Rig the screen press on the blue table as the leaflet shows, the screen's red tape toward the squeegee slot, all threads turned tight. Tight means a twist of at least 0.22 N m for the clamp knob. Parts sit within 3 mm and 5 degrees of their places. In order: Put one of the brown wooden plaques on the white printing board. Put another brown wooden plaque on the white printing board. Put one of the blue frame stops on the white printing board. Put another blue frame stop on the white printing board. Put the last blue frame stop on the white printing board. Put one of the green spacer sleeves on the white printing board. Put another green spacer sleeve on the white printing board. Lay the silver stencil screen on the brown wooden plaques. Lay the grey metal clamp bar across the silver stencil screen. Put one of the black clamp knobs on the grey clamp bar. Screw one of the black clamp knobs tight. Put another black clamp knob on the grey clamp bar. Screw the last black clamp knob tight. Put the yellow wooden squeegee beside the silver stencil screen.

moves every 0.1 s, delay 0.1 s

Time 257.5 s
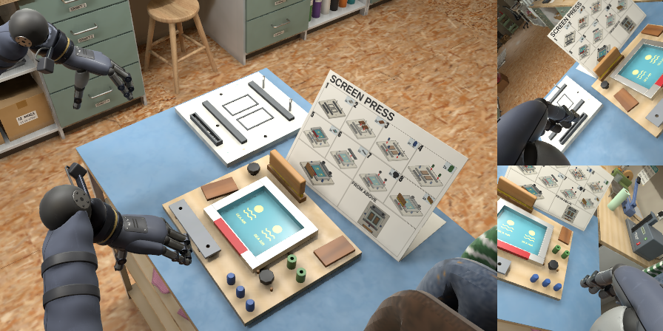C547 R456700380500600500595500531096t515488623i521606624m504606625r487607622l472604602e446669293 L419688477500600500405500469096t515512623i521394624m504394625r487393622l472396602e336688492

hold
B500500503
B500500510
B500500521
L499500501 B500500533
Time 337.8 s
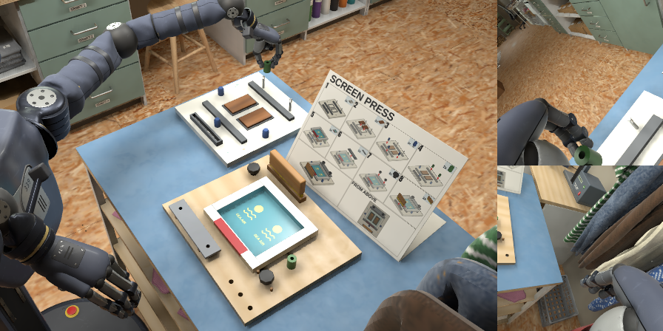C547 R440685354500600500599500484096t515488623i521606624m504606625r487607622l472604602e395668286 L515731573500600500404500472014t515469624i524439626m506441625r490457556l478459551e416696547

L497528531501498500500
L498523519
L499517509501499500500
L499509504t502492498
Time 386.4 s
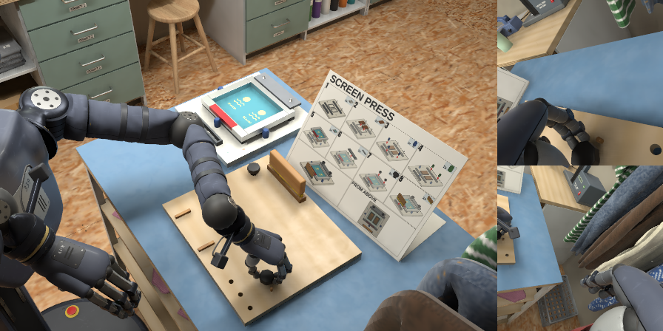C547 R440685354500600500599500484096t515488623i521606624m504606625r487607622l472604602e395668286 L511759406500600500402500517029t515475624i524431625m506431625r490460564l479461558e462721487

Lt501485496r500500497l501499497
L500498501i499508498
L500492505499499500500r500500497
L500484513499498500500r499500497l500500498
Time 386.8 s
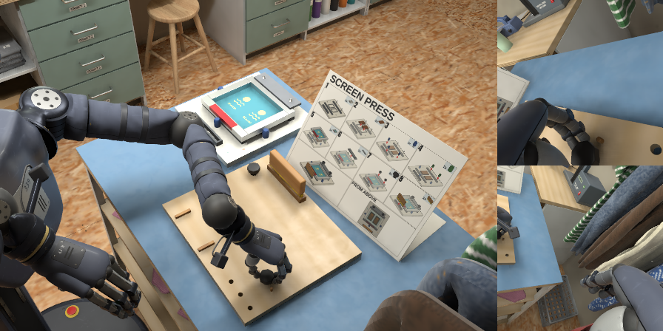C547 R440685354500600500599500484096t515488623i521606624m504606625r487607622l472604602e395668286 L511759406500600500401500517028t515475624i524431625m506431625r491460561l480460555e462721487

L500479526500496500500
L500477538500495501500r500499497l500500498
L500478547500494501500e491487536
L500481552500494500500e488485539
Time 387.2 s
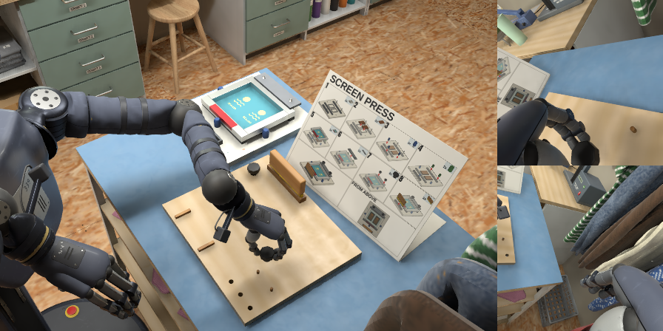C547 R440685354500600500599500484096t515488623i521606624m504606625r487607622l472604602e395668286 L511750419500600499401500511028t515475624i524431625m506431625r490459558l479460553e460718495

L500484554501494500500r499499499l500499499
L500486554501494500500
L500488554500493500500
L499490555500493501500r500499499l500499499
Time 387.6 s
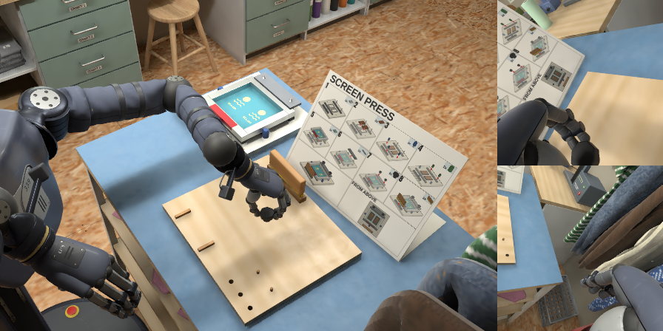C547 R440685354500600500599500484096t515488623i521606624m504606625r487607622l472604602e395668286 L511743442501600500400501501028t515475624i524431625m506431625r490458557l479459552e454713513

L500491555500493501500
L500492555500492500500
L500493555500492500500e473488529
L500494556501492500500
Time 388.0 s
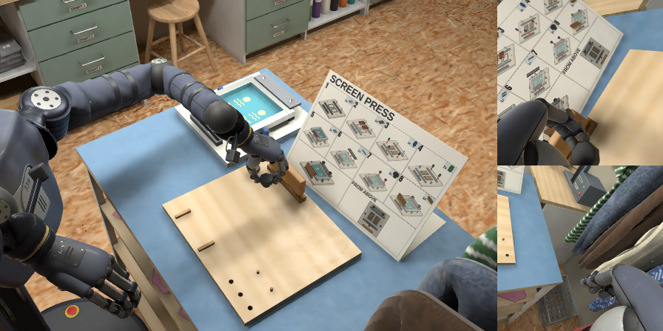C547 R440685354500600500599500484096t515488623i521606624m504606625r487607622l472604602e395668286 L512739469500600499401500489028t515475624i524431625m506431625r490458556l478458551e440708531

L500495556501492500500
L500496555500492500500
L500496556500492501500
L500496556500492500500
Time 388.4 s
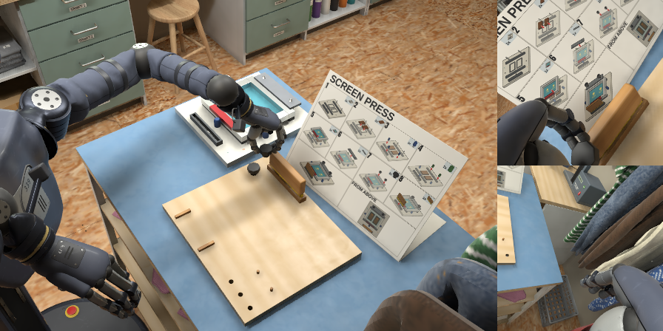C547 R440685354500600500599500484096t515488623i521606624m504606625r487607622l472604602e395668286 L512737494500600500403500477028t515475624i524431625m506431625r490458556l478458551e428704541

L500498556500491500500
L500499555500491500500
L500499555501492500500
L500499556501492500500
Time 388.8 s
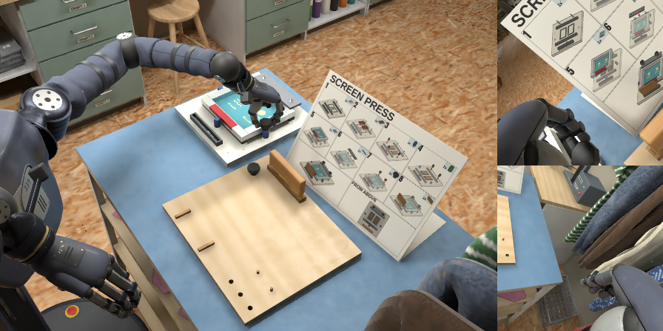C547 R440685354500600500599500484096t515488623i521606624m504606625r487607622l472604602e395668286 L513736515500600500406500466028t515475624i524431625m506431625r490458556l478458551e420701545

L500500556500492500500
L500500556500492499500
L500501555500493499500
L500502555501493500500
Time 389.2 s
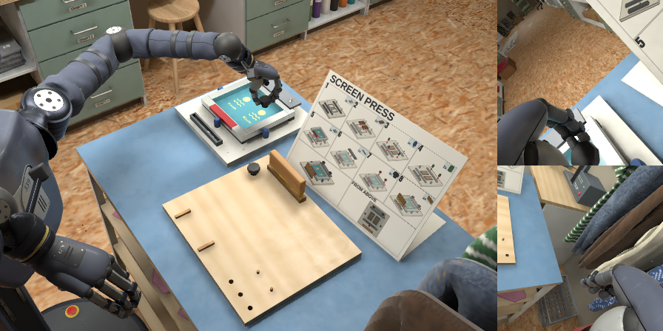C547 R440685354500600500599500484096t515488623i521606624m504606625r487607622l472604602e395668286 L513737542500600500411500454028t515475624i524431625m506431625r490458556l478458551e413698548

L500503556501493500500
L500505555500493500500
L500506555500493500500
L500507553501494499500e507499499
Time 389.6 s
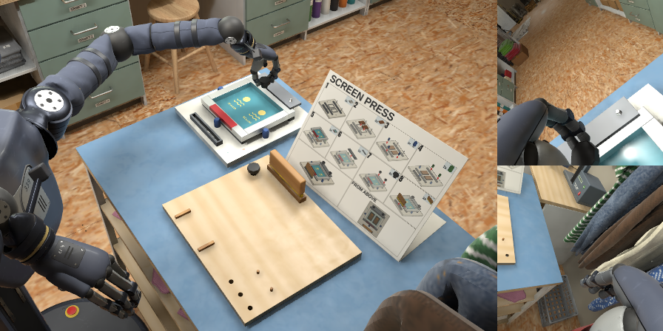C547 R440685354500600500599500484096t515488623i521606624m504606625r487607622l472604602e395668286 L514739567499600499416499445028t515475624i524431625m506431625r490458556l478458551e413699548

L500507547501495499500
L500507539501495500500
L500509525501496500500
L500509514
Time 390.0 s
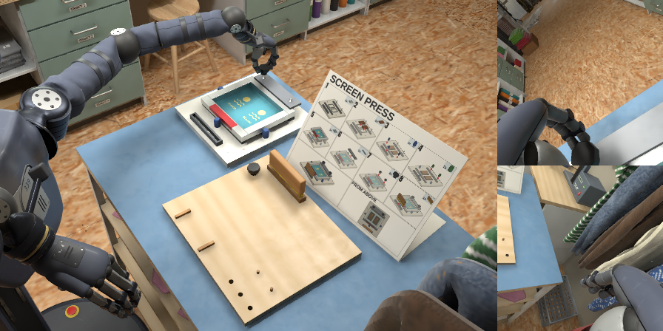C547 R440685354500600500599500484096t515488623i521606624m504606625r487607622l472604602e395668286 L514742583500600500420500440028t515475624i524431625m506431625r490458556l478458551e417699547

L500506506501499500500
L500502501500499500500
hold
hold
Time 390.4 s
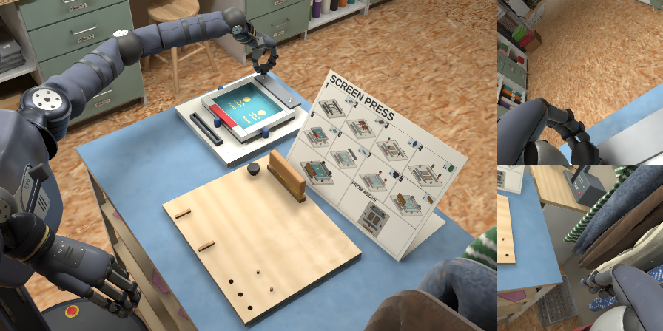C547 R440685354500600500599500484096t515488623i521606624m504606625r487607622l472604602e395668286 L514744585500600500421500438028t515475624i524431625m506431625r490458556l478458551e418700546

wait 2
L499502500
L499505500
L500505500499500500500
L500504500
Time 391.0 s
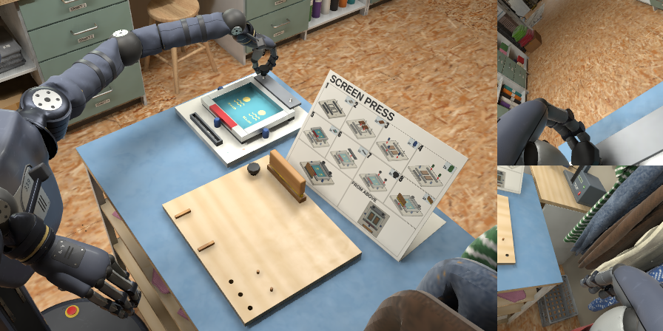C547 R440685354500600500599500484096t515488623i521606624m504606625r487607622l472604602e395668286 L514745585500600500421500438028t515475624i524431625m506431625r490458556l478458551e418700546

L500504500
L500504500
hold
hold
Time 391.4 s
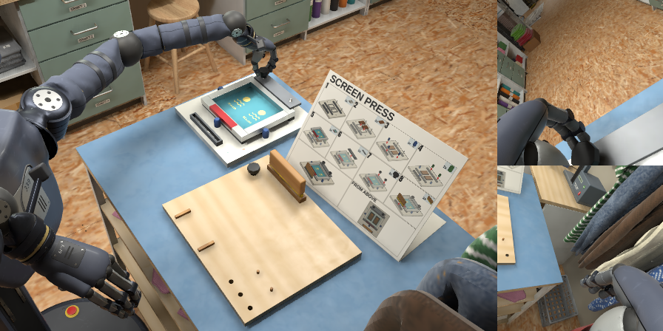C547 R440685354500600500599500484096t515488623i521606624m504606625r487607622l472604602e395668286 L514747585500600499421499438028t515475624i524431625m506431625r490458556l478458551e418701546

hold
L499499500500508500500
L499499500500517500500
L500500500500526499500
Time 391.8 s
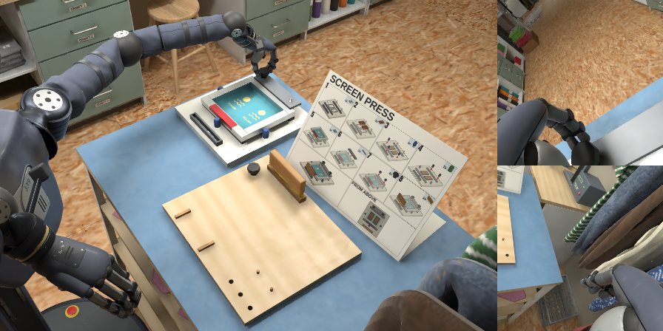C547 R440685354500600500599500484096t515488623i521606624m504606625r487607622l472604602e395668286 L514747585500600499418499442028t516475624i524431625m506431625r490458556l478458551e418701546

L500500499500533499500
L500499500500536500500
L500499500500534500500
L500500499500522500500
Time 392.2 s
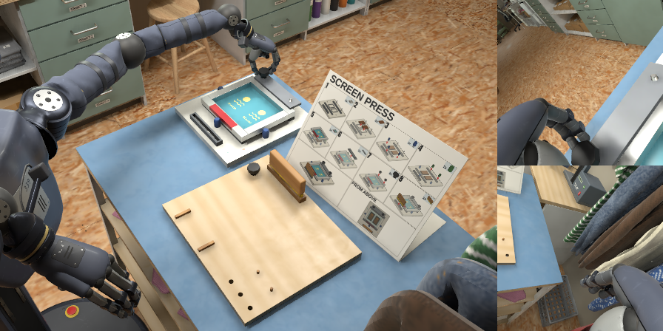C547 R440684354500600500599500484096t515488623i521606624m504606625r487607622l472604602e395668286 L514747585500600499401500483028t516475624i524431625m506432625r490458556l478458551e422702544

L499500499501509500500
L499499499
hold
Lt500488497i499507498m500506498r500499500
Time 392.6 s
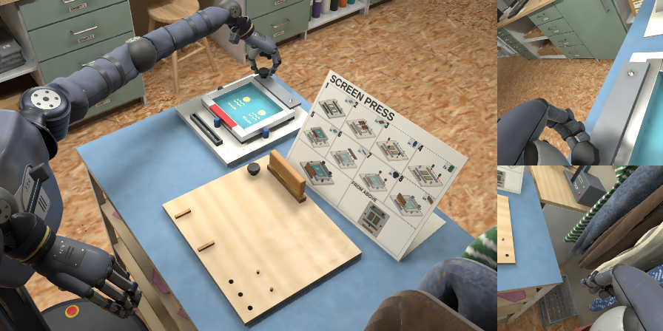C547 R440685354500600500599500484096t515488623i521606624m504606625r487607622l472604602e395668286 L514747585500600499400500503028t516475624i524431625m506431625r490458556l478458551e428702541

L500499499500498500500t500495499i500503499m500502499
L500499500501496500500t500501500i500499500m500499500r500501500
L500499500501489500500t500502500i500498500m500498500r500501500
L500499500500480500500t500503500i500496500m500497500
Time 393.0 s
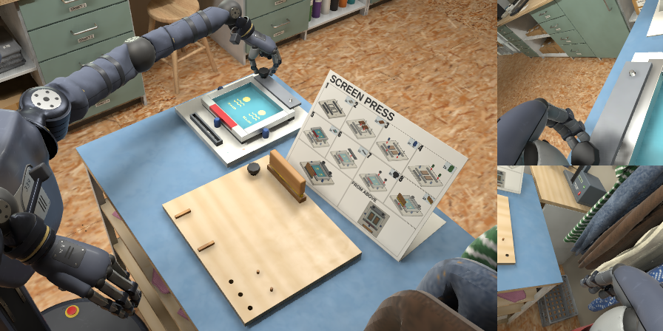C547 R441685354500600500599500484096t515488623i521606624m504606625r487607622l472604602e395668286 L514747585500600500400500501030t515476624i524431625m506431625r490457556l478458551e427702542

L500500500500472500500m500497500
L500500499500466500500t501502500
L500500499500462500500t500502500m500498500r500500503l500501503
L500500499500459499500i500499500m500498500r500501503
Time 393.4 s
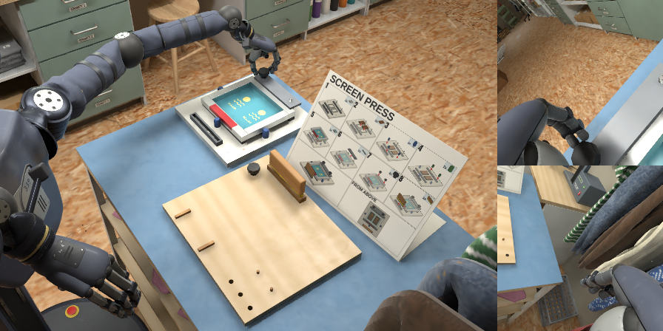C547 R440684354500600500599500484096t515488623i521606624m504606625r487607622l472604602e395668286 L514747585499600500410500456037t516479624i524427625m506427625r490458556l478458551e418701546

L501500500500456499500r500501507l501502506
L501500500500452500500t500501500
L501500500499449500500l500500503e537502481
L501500499500453500500r500501503l500500502
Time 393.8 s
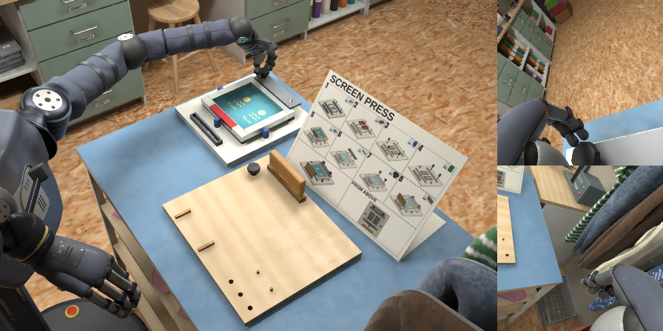C547 R440684354500600500599500484096t515488623i521606624m504606625r487607622l472604602e395668286 L514747585500600500458500409039t515480624i524426625m506426625r490459563l479461557e427702542

L500499499500459501500r500500502l500500502
L500500499500464501500r500500502
L500500499500474501500
L499500498500488501500
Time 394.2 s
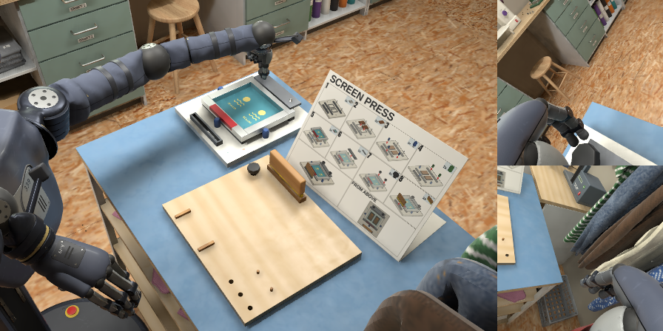C547 R440685354500600500599500484096t515488623i521606624m504606625r487607622l472604602e395668286 L514747586501600500510500401040t515480624i524426625m506425625r490460565l479461559e440702532

hold
hold
hold
hold
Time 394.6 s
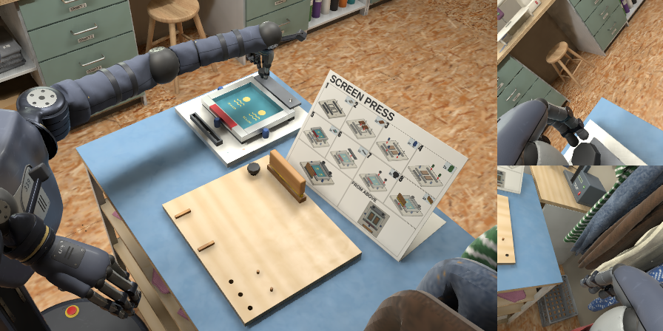C547 R440684354500600500599500484096t515488623i521606624m504606625r487607622l472604602e395668286 L514747585500600500521500402040t515480624i524426625m506425625r490460566l479460559e444701528

L501501499
L501501499
hold
hold
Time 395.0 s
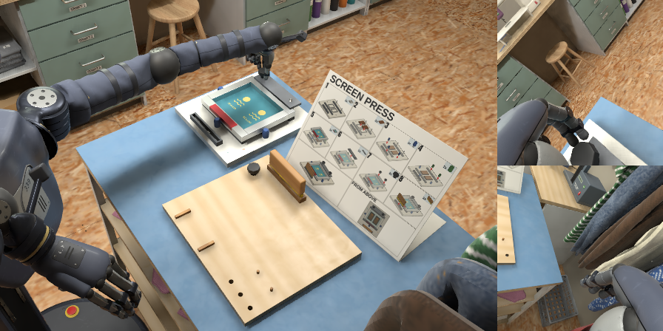C547 R440685354500600500599500484096t515488623i521606624m504606625r487607622l472604602e395668286 L514747585500600500520500402040t515480624i524426625m506425625r490460566l479460559e445701528

hold
L500500499500501500500t500496500i500504500m500505500
L500500499500502500500t500493501i500508501m500508501
L500500500500506500500t500496500i500501500m500502500
L500500501499512500500t500491498i499503499m500503498r500500497l500500498
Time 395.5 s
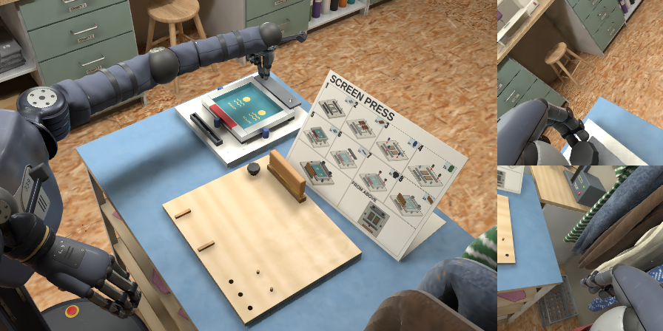C547 R440685354500600500599500484096t515488623i521606624m504606625r487607622l472604602e395668286 L514747585500600500519500402034t515477624i524429625m506429625r490460566l479460559e444701528

L500500500499525500500t501486496i499505498m500505497
L500500501500538499500m500506498l501500497
L499499501500545499500t500486497i500507499m500508498r500500497
L499499501500546500500l501499498
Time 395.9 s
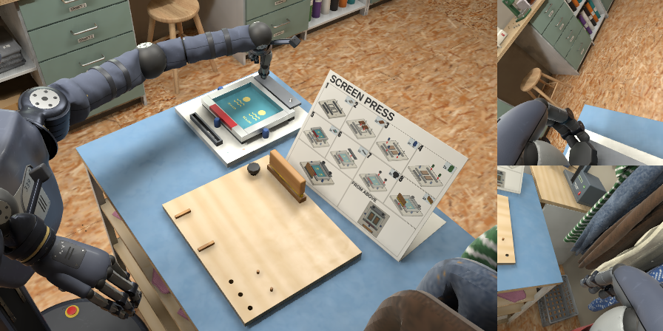C547 R441685354500600500599500484096t515488623i521606624m504606625r487607622l472604602e395668286 L514747585500600500483500401029t516474624i523431625m506430624r490460563l479460557e432703538

L500499501500546500500t499485496r500500497l500499498
L500499500500546499500r500500497l500500498
L500499500499543499500l500500498
L500499501499541499500r500499497l500499498
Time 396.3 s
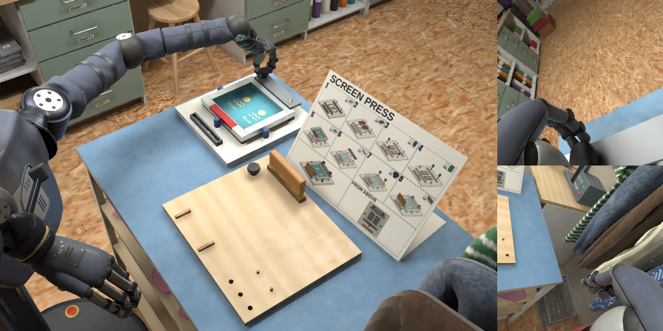C547 R440685354500600500599500484096t515488623i521606624m504606625r487607622l472604602e395668286 L514747585499600500425500434029t516474624i524431625m507430625r490460560l479460554e419702546

L501499501500539499500
L501499501500536499500
L501499501500532499500r499499499l500499498
L501499500500519499500
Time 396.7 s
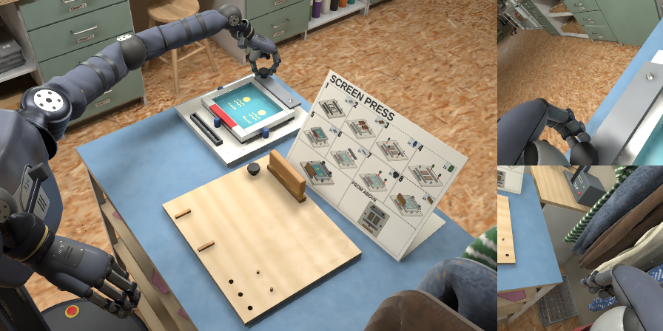C547 R440684354500600500599500484096t515488623i521606624m504606625r487607622l472604602e395668286 L514747585500600500400500492029t517475624i524432625m507431625r490459557l479459552e426703542

hold
L501499500500501500500r500499499
hold
hold
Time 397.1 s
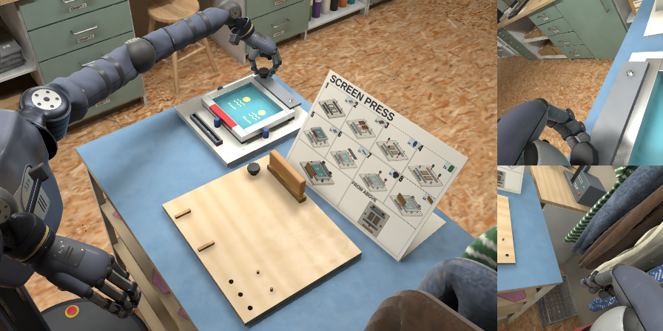C547 R440684354500600500599500484096t515488623i521606624m504606625r487607622l472604602e395668286 L514747585500600500400500504029t517475624i524432625m507431625r490458556l478458551e428702541

L501499500500498500500t499489497i499504499m500504499
L501499500500495500500t500497500i500501500m500501500
L501499500500487500500t500501500i500499500m500499500e484497509
L501499500500479500500t500502500i500497500m500498500
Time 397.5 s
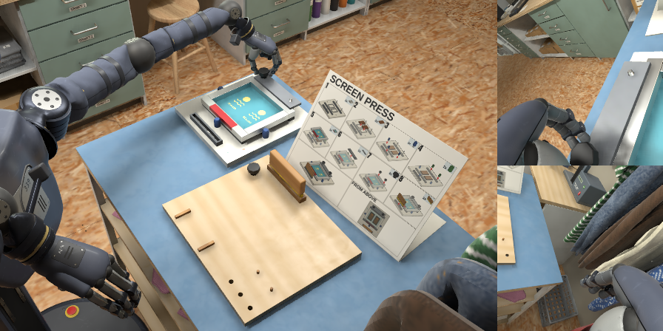C547 R440685354500600500599500484096t515488623i521606624m504606625r487607622l472604602e395668286 L514747585500600500400500501030t516476624i524432625m507431625r490457556l478458550e426703542

L500500500499471500500t501502500i500496500m500496500
L500501500499465499500t501502500
L500500499500461500500i500498500
L500500499500458500500t499501500i500498500m500499500r500502502l500502502
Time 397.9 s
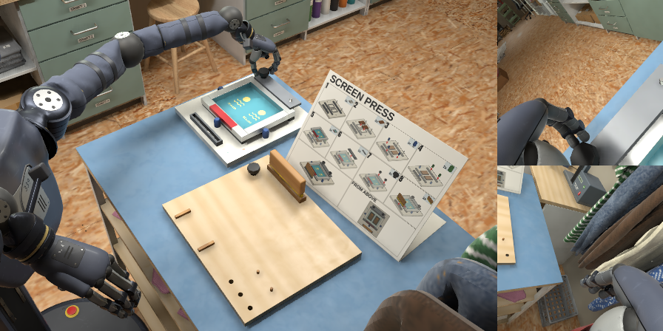C547 R440685354500600500599500484096t515488623i521606624m504606625r487607622l472604602e395668286 L514747585500600500408500461036t517479624i524428625m507427625r490457556l478458550e418701546

L501500500500456500500t499501500m500499500r500501504l501503503
L501500500500453500500r500503505l500501504
L501500500500449500500t499501500i500499500r500501506l500501503
L500500500500453500500t499501500l500501505
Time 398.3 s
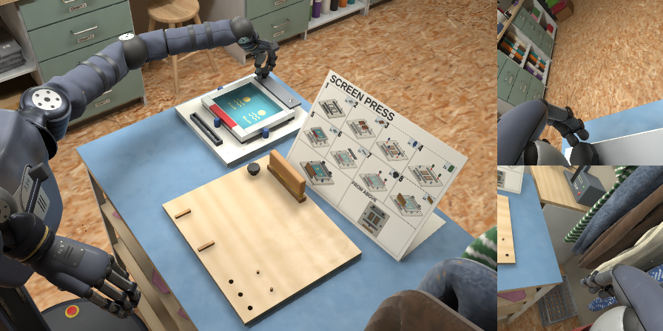C547 R440685354500600500599500484096t515488623i521606624m504606625r487607622l472604602e395668286 L514747585501600500459500409039t516480624i524426625m507426625r490460560l478460554e427703541

L500500499500460501500r500499503l501501504
L500500499500464501500r500500502l501500504
L500500498500475501500r500500502
L499500498500489501500r500500502
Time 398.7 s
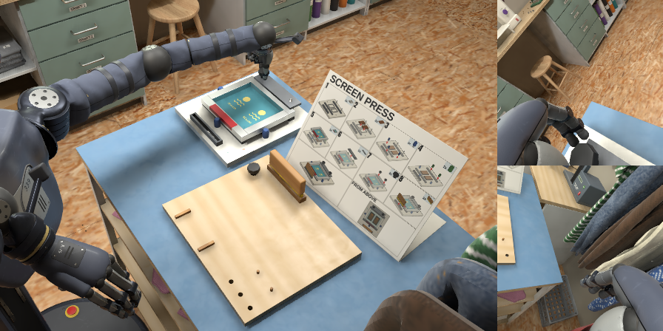C547 R440685354500600500599500484096t515488623i521606624m504606625r487607622l472604602e395668286 L515747585501600500516500401040t515481624i524426625m507426625r490460564l479461559e444702528

hold
hold
hold
hold
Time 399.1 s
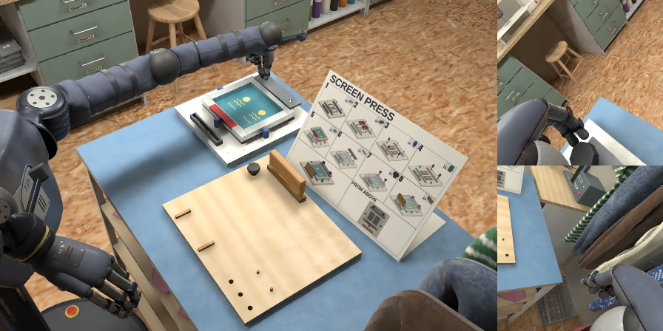C547 R440684354500600500599500484096t515488623i521606624m504606625r487607622l472604602e395668286 L514747585500600500521500402040t515481624i524426625m507426625r490460566l479461560e445702527

L500500499500501500500t500494500i500505500m500505500
L500500500500503500500t500495500
L499500500500506500500t500495499i499502500m500502500r500500499l500500499
L500500500500512500500t500490498i499504500m499504499r500500497l500500497
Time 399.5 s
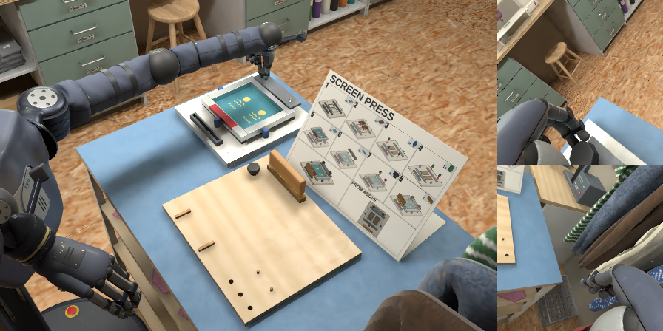C547 R440685354500600500599500484096t515488623i521606624m504606625r487607622l472604602e395668286 L514747585500600500518500402032t515477624i524430625m507429625r490460566l479461560e443702529

L500500500500525500500t500489497i499504499m499505498e468500527
L500500500499538500500t500491498r500500497
L499500501499545500500t501489498m500505498r500500497l501499498
L499499501500546500500t500488497i500504499m501506498l501499498
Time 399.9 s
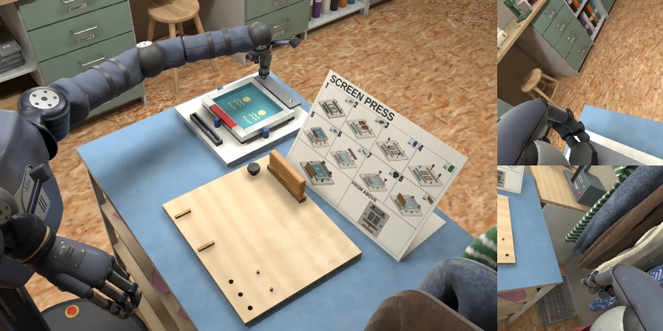C547 R440685354500600500599500484096t515488623i521606624m504606625r487607622l472604602e395668286 L514747585500600500475500403029t516474624i523431625m506430625r490460563l479461557e428702541

L500499500500546499500t500486497i500505499r500500497l501499498
L500499501499546499500r500500497l500500498
L501499501499544499500t499485496i499507499m500508498l500500498
L501499501500541499500r500499497l500500498
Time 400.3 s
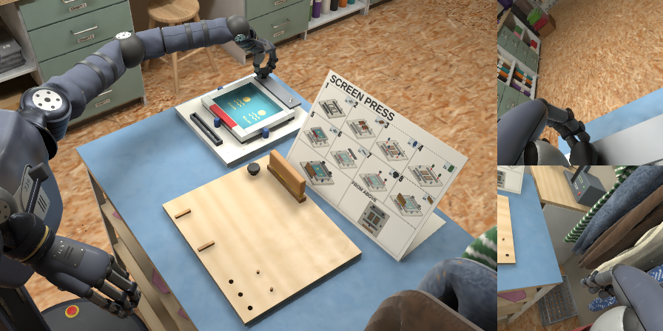C547 R440684354500600500599500484096t515488623i521606624m504606625r487607622l472604602e395668286 L514747585499600500420499441029t516474624i524431625m506430624r490460559l479460554e418701546

L501499501500538499500l500499498
L501499501500536499500
L501499501500532499500
L501499500500520499500t499484496r499499499l500499499
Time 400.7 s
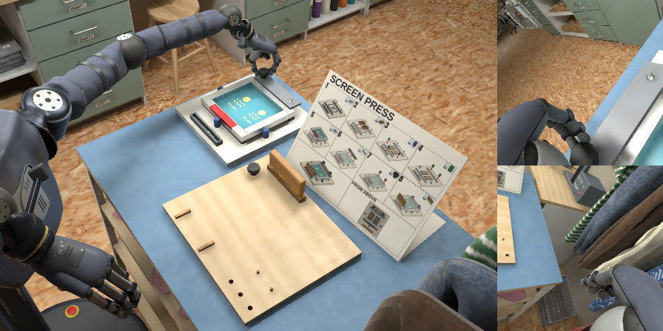C547 R440685354500600500599500484096t515488623i521606624m504606625r487607622l472604602e395668286 L514747585499600500400499492028t516475624i524432625m506431625r490459557l478459552e425702542

hold
hold
Lt498484496i499505499m500506498r500499500
L501500500500498500500t499493498i500502499m500503499
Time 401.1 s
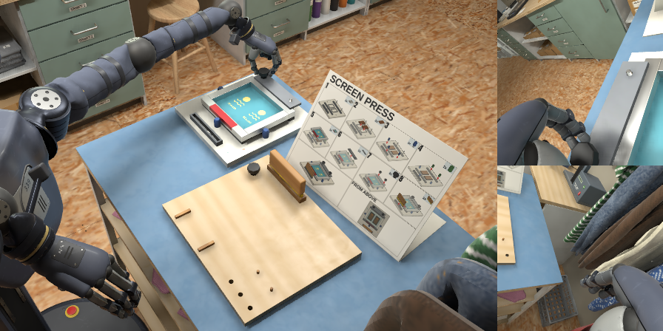C547 R440684354500600500599500484096t515488623i521606624m504606625r487607622l472604602e395668286 L514747585500600500400500504028t517475624i524432625m506431625r490458556l478458551e428702541

L501500500500494500500t500501500i500500499m500500499r500501500
L501499500500487500500t500502500i500498500m500498500r500501500
L500499500500480500500t500502500i500497500m500497500
L500500500500471500500t501503500i500496501m500496501
